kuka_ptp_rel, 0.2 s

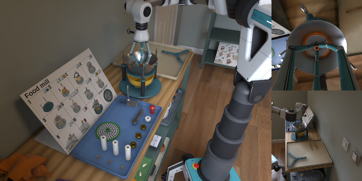R joints 66 75 -70 111 -97 89 19, 418 -342 149, 0 0 -100, -96 -26 0, 16, tips 0 -14 199, 12 7 199, -12 8 199. Torso joints 457. Base. Camera 574 624 717, -11 -79 -61, -99 13 1

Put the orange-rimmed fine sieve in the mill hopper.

PTP_REL {A1 -1.07, A2 -0.22, A3 -0.46, A4 -0.35, A5 -0.83, A6 -1.30, A7 -0.05}
GRIP(0.9)
